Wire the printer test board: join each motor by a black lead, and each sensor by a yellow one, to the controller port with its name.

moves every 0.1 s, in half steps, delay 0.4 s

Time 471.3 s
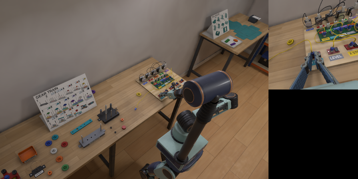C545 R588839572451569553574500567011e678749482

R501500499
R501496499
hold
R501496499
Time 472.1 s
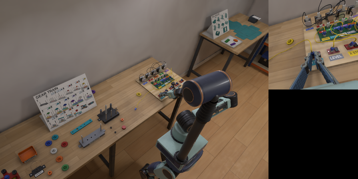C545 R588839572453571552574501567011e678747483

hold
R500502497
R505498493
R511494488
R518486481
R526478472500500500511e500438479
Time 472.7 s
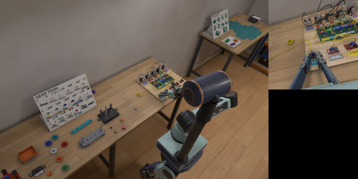C545 R588839572453571552574500567021e678747483

R529460466e493410474
R530444465500498500500e485394465
R530430465e464370465
R527422468
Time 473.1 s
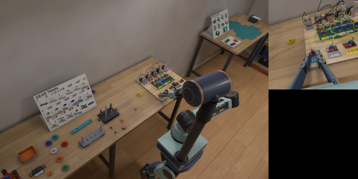C545 R590838570453571552574500567021e679744481

R518436476
R512458484
R506478492
hold
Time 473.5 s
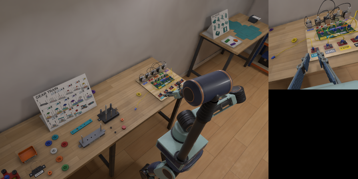C545 R597826562452571552574500567032e675722473

hold
hold
R504502496493500495500
R512500489488502489500
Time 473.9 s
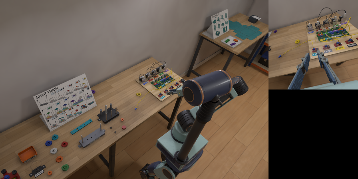C545 R600815558453571552574500567032e665702469

R518496481480506483500
R527494470472508477500e335402529
R520490471469510474500e336422520
R509492474469512474500e353448513
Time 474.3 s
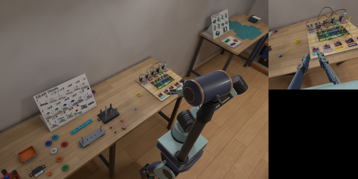C545 R601816558453572551574501567032e661699471

R501492475470514476500e375466510
R489496475469516477500e393480512
R471500480467518478500e408492517
R458504483467520478500e421504522
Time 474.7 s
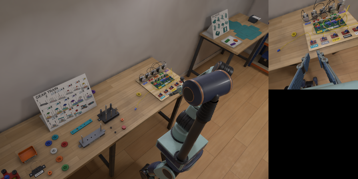C545 R606814553467586539578502563032e631680477

R444506485464524478500e423514534
R421512490457534479500
R400514496452540479500
R390516499451544482500
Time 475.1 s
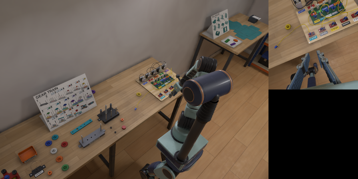C545 R602812548487597518586502551032e604676480

R391516501452548489500
R389516502452552494500
R391516506455552500500
R389516508456552505500
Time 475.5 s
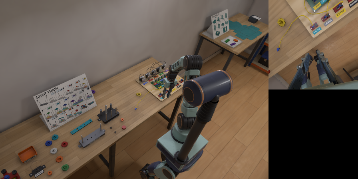C545 R587814546501600492595502531032e591682490

R395516508458552508500
R403520506462548512500
R416524505468542512500
R435534502477532513500
